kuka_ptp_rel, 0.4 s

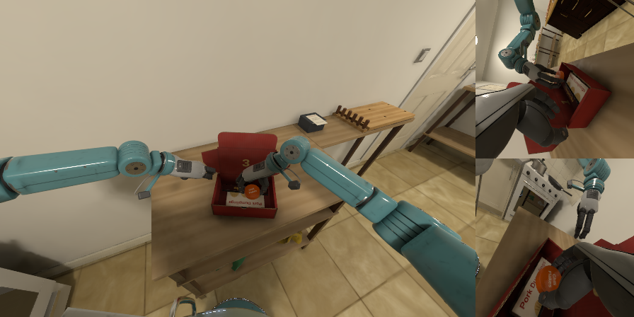R joints 57 22 -58 89 74 -71 -34, 461 -17 107, 0 0 -100, 7 100 0, 48, tips 15 15 124, 21 78 126, 4 77 125. L joints 81 61 -94 117 73 -28 -36, 476 163 152, 51 -5 -86, -6 99 -9, 32, tips 15 -25 124, 21 -73 126, 4 -70 125. Torso joints 381. Base. Camera 127 7 582, 72 6 -69, 8 -100 0

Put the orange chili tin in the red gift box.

R: GRIP(33.6)
L: PTP_REL {A1 -5.16, A2 1.13, A3 5.35, A4 -8.38, A5 36.53, A6 -1.65, A7 -51.90}
L: GRIP(32.0)
L: SET_thumb({thumb_x -0.1, thumb_y 1.7, thumb_z 0.0})
L: SET_index({index_x 0.0, index_y 1.3, index_z -0.2})
L: SET_middle({middle_x 0.0, middle_y -0.5, middle_z 1.0})
